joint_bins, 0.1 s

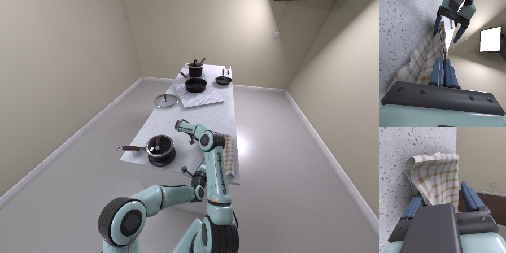R joints 43 43 26 71 -83 102 44, 302 -587 954, -62 -59 -51, -36 -36 86, 80. L joints -47 63 26 108 9 -49 -149, 203 -422 982, 36 -90 -23, -20 -32 93, 7. Torso joints 332. Camera 10 -61 1623, 48 -54 -69, -75 -67 0

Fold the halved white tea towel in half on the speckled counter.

128 129 128 127 128 128 127 216 128 128 128 128 128 128 128 0 128
